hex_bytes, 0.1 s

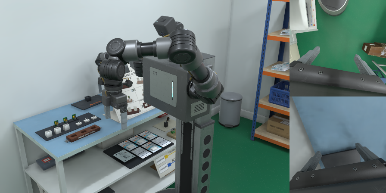R -329 864 2231, 0 100 0, 74 0 -67, 110. L -125 532 1065, 0 100 0, 60 0 -80, 110. Base. Camera 1703, -1 38 93, 100 2 0

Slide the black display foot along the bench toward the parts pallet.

7FD807851800800800000800800800800800800000800800800
